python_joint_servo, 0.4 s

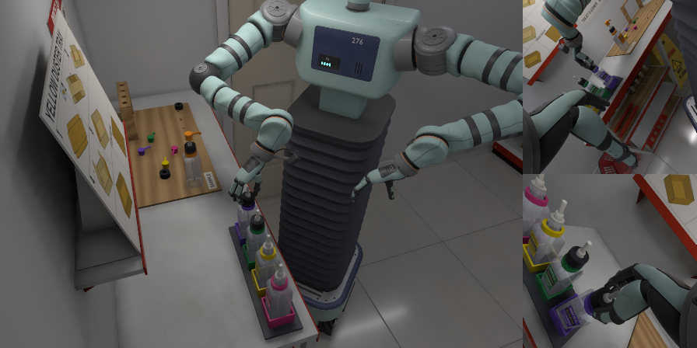R joints 64 33 -71 99 74 -119 143, 487 -84 173, 0 -1 -100, 90 -45 0, 36, tips 12 15 105, 18 63 106, 3 63 105. L joints 65 85 -91 131 78 -30 14, 337 212 182, 0 0 -100, -50 87 0, 81, tips 13 10 103, 18 -89 104, 3 -90 105. Torso joints 402. Base. Camera 1122 280 879, -68 -35 -65, -47 89 1
right.servo_j([1.125, 0.571, -1.245, 1.735, 1.296, -2.076, 2.490])
right.gripper.move(0.036)
right.move_thumb(0.012, 0.015, 0.105)
right.move_index(0.018, 0.063, 0.106)
right.move_middle(0.003, 0.063, 0.105)
left.servo_j([1.138, 1.487, -1.580, 2.285, 1.363, -0.527, 0.238])
left.gripper.move(0.081)
left.move_thumb(0.013, 0.010, 0.103)
left.move_index(0.018, -0.089, 0.104)
left.move_middle(0.003, -0.090, 0.105)
torso.move(0.402)
base.move(0.000, 0.000, 0.000)

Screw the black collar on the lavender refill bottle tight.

right.servo_j([1.081, 0.778, -1.245, 1.844, 1.049, -1.362, 1.528])
right.gripper.move(0.041)
right.move_thumb(0.013, 0.012, 0.105)
right.move_index(0.018, 0.065, 0.106)
right.move_middle(0.003, 0.066, 0.105)
left.servo_j([1.139, 1.488, -1.580, 2.285, 1.367, -0.526, 0.234])
